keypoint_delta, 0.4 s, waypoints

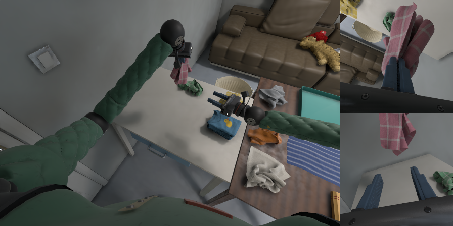R 220 571 521, -78 7 62, 63 0 78, 50. L 59 437 645, 25 84 48, -95 11 29, 2. Base. Head 6 53. Camera 1601, 0 81 59, 100 0 0

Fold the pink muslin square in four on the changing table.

R500500500 L509491509495516468487513482 B500500500
